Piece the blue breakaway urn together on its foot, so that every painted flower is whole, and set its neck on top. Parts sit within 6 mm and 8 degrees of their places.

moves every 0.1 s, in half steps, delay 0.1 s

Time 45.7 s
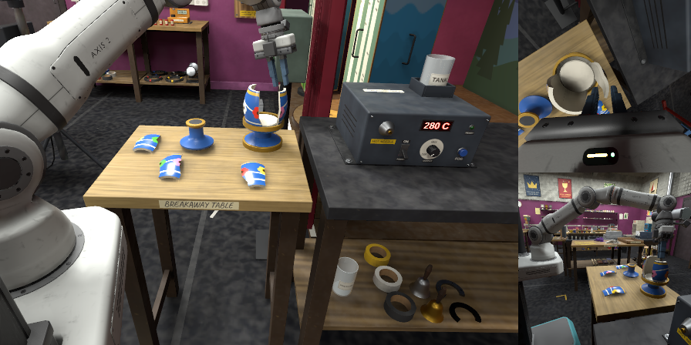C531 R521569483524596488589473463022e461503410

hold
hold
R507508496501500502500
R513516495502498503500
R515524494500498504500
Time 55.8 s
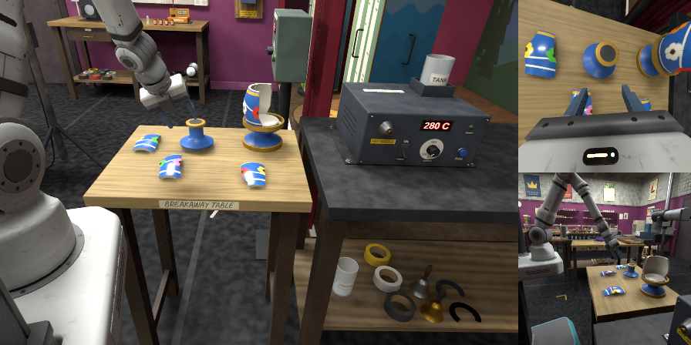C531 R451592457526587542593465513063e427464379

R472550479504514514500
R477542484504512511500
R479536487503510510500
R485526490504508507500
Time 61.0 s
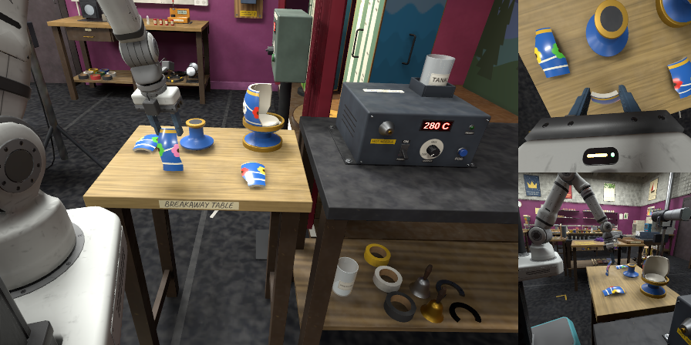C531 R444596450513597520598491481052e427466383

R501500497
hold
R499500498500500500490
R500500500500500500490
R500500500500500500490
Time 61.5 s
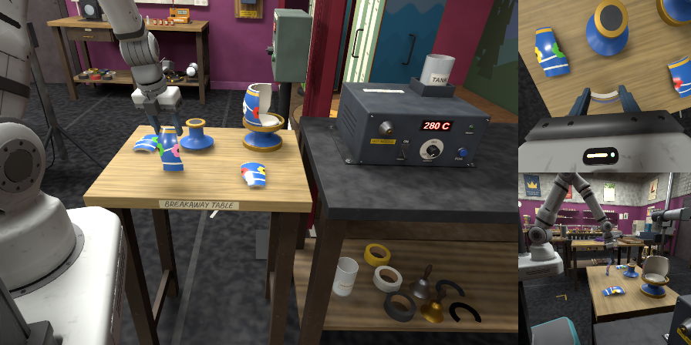C531 R444596449513597520598491481052e427466382

hold
hold
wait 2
R500492500
R502482499501500502500
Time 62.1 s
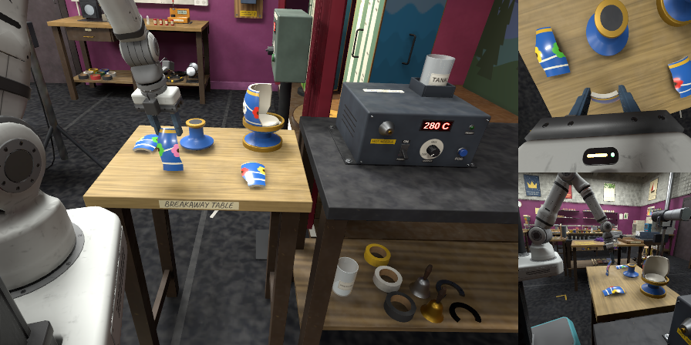C531 R444596449513597520598491481051e427466382

R510466494502498503500
R524456490504498502500
R547452482504498502500
R570452473504498502500
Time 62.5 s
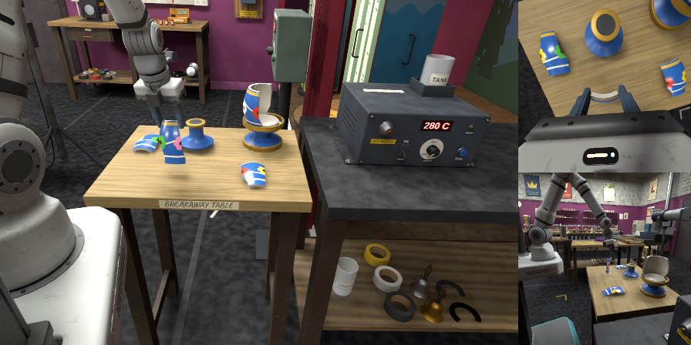C531 R448589448511597522598493481051e428463377

R590454468504498500500
R605456469506496499500
R611456479506494499500
R612456490506490499500
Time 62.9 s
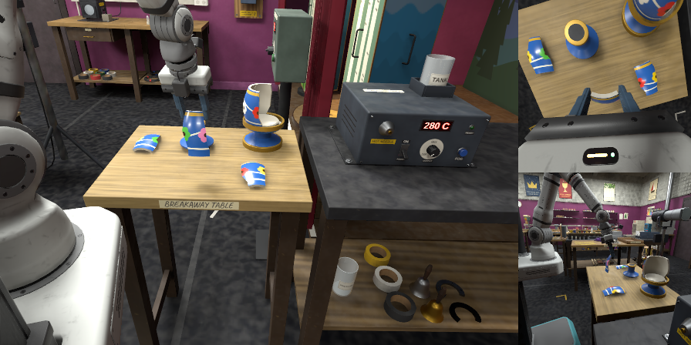C531 R467580442510596526598494484051e432459367

R611458505508486498500
R610464514509482499500
R608474530508476502500
R605484545508470502500
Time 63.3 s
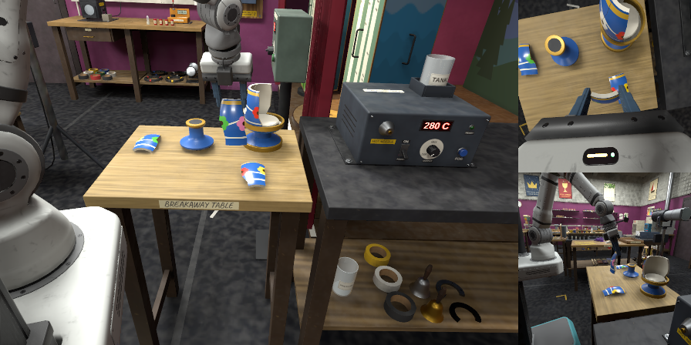C531 R493571444505594533600496497051e444462366

R597492559511462503500
R589496569512456505500
R578498570511450507500
R567500567511446507500
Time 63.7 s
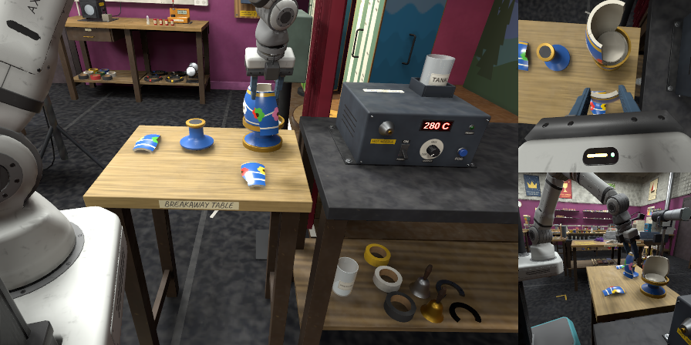C531 R510570456492592539597499522051e456469374

R556500560512444509500
R544498555513444511500
R531498554513444511500
R518500554512446509500
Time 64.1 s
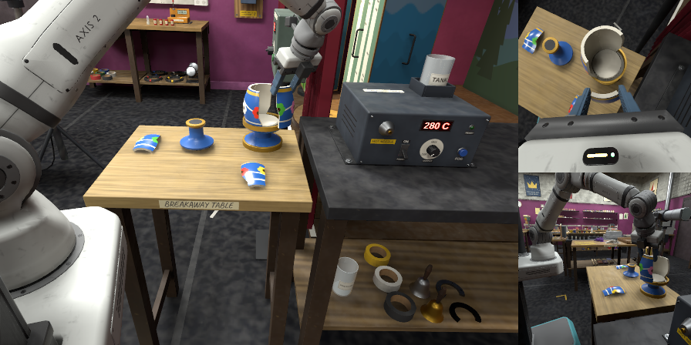C531 R521570469469587538580503559051e473487386

R505500553511452507500
R498500545508458507500
R497500530506468506500
R498500517503478505500
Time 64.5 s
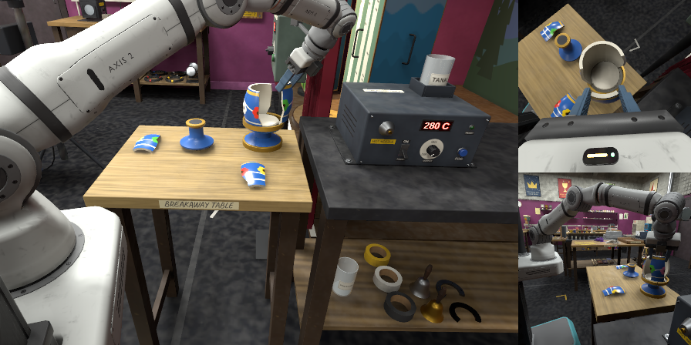C531 R522570480451583529554502584051e484513398

R500498507
hold
R497498499
hold
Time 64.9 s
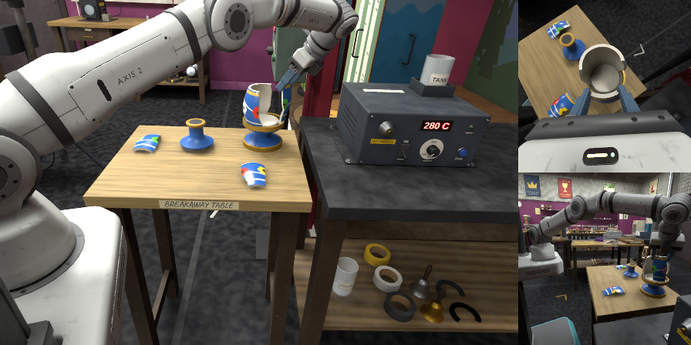C531 R522570481449582527550502587051e486518400

hold
hold
R497502502502500499500
R493506504
R491506505
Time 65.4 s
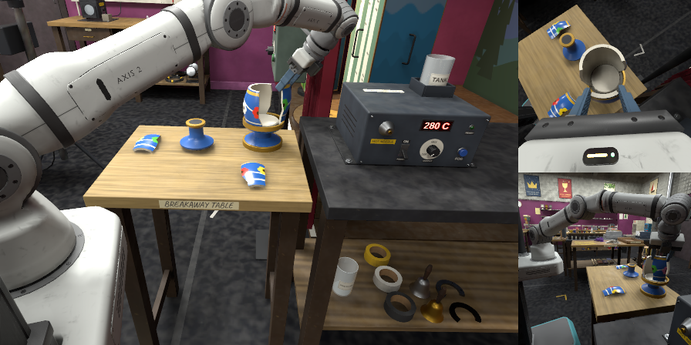C531 R522571481449582528550502586051e485517400

R491506505500498500500
R490508503
R490508503
R492506502
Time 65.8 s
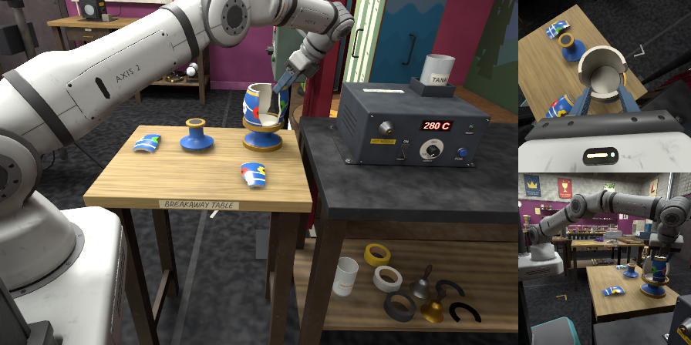C531 R520572482449582527549502587051e484516400

R494506501
R497506499
R500508500
R502512499
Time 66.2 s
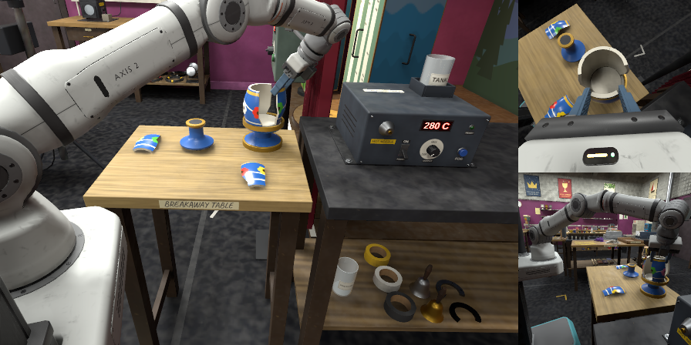C531 R518574482449582527549502587051e484515400

R502516499
R502510499
hold
hold
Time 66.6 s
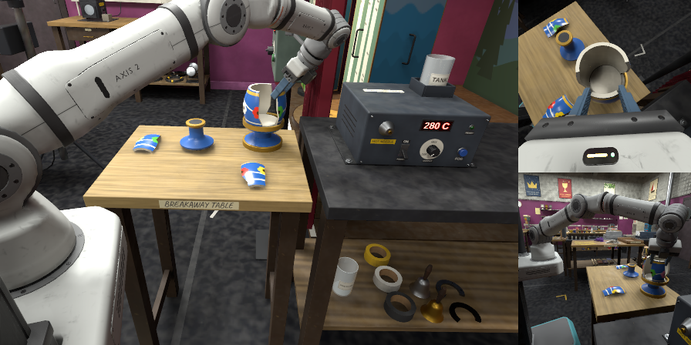C531 R519576482449582527549502587051e484516401

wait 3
R500498500499500498510
R500500500499500498509
hold
hold
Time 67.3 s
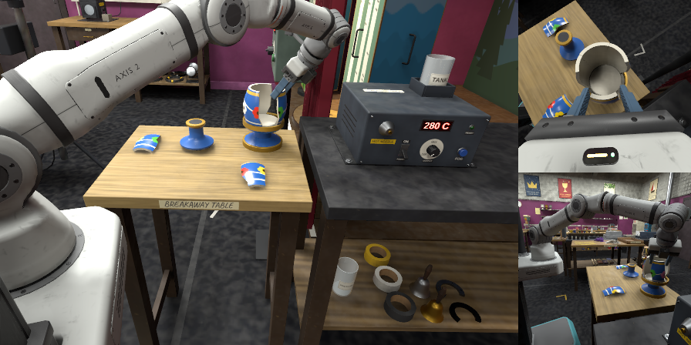C531 R519576482450582527549501587060e484516401

hold
hold
R503472498
R507448496500502500495
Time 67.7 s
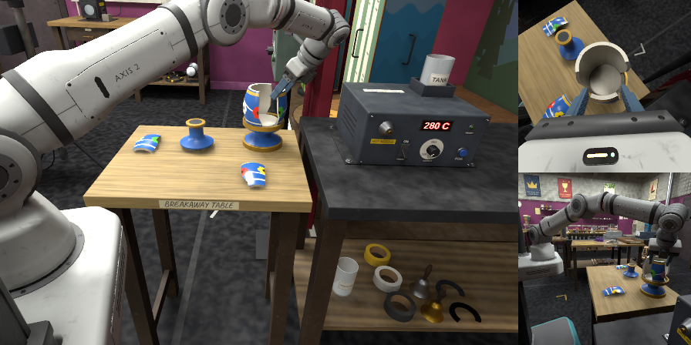C531 R519576482450582527549502587060e484516401

R505450497496508498500
R502472499492516493495
R499484503485528490500
R500482500479538487495
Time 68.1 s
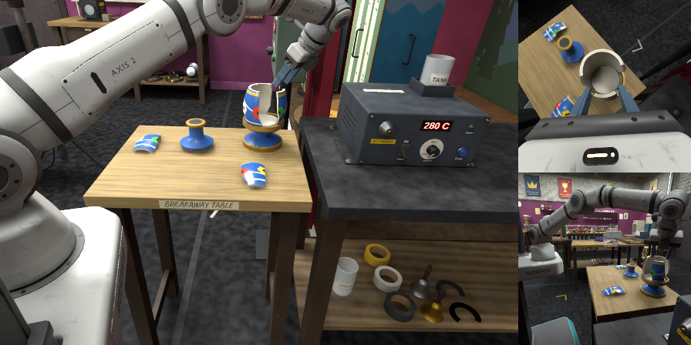C531 R520568482455585528557503582050e482512400

R502486499474546483500
R501492502473550481495
R498500501470556480500
R500504500469560479495
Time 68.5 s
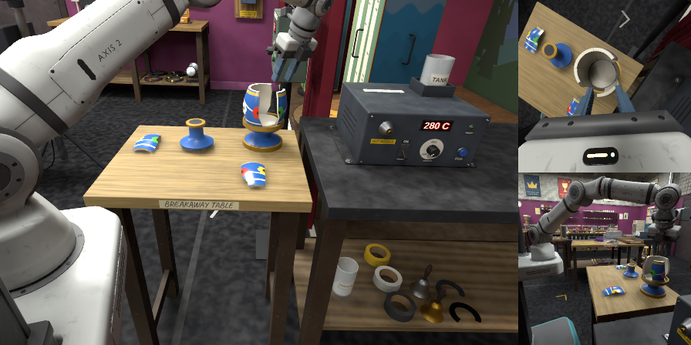C531 R520565482475594523582508557040e475502399

R502506499471562478500
R502506499475562477495
R501508497478562478500
R501508497478562478495
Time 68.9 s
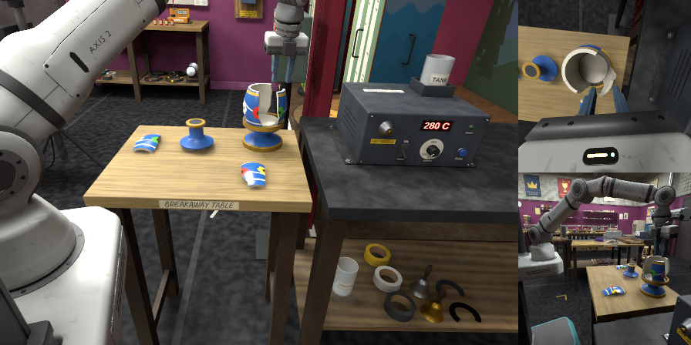C531 R520567481498599510599500515030e468497401

R500510500481562479500
R500510500485558479497
R499508498488554479500
R498506497489548481500
